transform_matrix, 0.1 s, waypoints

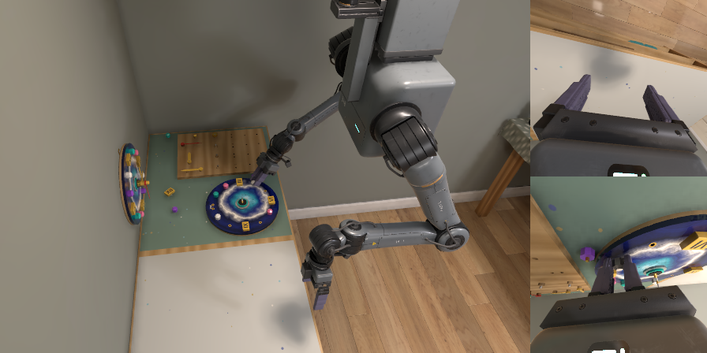R 336 -257 37, 55 17 -82, -30 95 -1, 21. L 246 348 171, 9 18 -98, -8 98 18, 94. Base. Camera 499 887 1233, -12 -69 -71, -99 15 3
right matrix: -0.780 -0.302 0.548 0.336 -0.251 0.953 0.168 -0.257 -0.573 -0.006 -0.820 0.037; gripper: 0.021
left matrix: -0.993 -0.075 0.091 0.246 -0.057 0.981 0.183 0.348 -0.103 0.176 -0.979 0.171; gripper: 0.094
base: 0.000 0.000 0.000

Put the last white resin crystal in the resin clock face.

right matrix: -0.778 -0.308 0.547 0.335 -0.257 0.951 0.170 -0.256 -0.573 -0.009 -0.820 0.035; gripper: 0.000
left matrix: -0.993 -0.064 0.100 0.246 -0.046 0.983 0.176 0.349 -0.109 0.171 -0.979 0.171
